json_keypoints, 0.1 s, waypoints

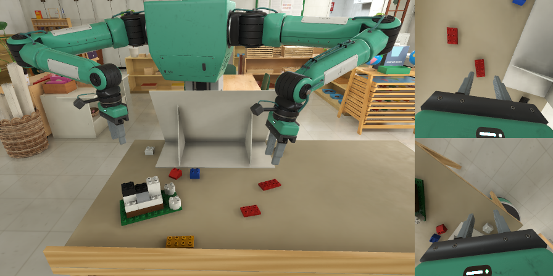R 452 -149 847, -1 0 -100, -49 -87 0, 46. L 440 363 841, 6 -15 -99, -94 -35 0, 46. Base. Camera 1081 336 1211, -86 -23 -45, -25 97 -1
{"right": {"points": [452.4, -149.4, 967.3, 467.7, -120.6, 847.2, 435.6, -178.0, 847.3]}, "left": {"points": [433.2, 380.6, 959.7, 409.4, 351.0, 841.1, 471.6, 374.5, 841.5]}, "base": [0.0, 0.0, 0.000]}

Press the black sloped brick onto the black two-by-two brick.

{"right": {"points": [452.5, -149.9, 967.2, 467.7, -121.0, 847.1, 436.0, -178.6, 847.3]}, "left": {"points": [381.2, 462.2, 939.4, 357.2, 431.4, 821.2, 420.0, 453.0, 821.4]}, "base": [-0.4, -0.3, 0.000]}
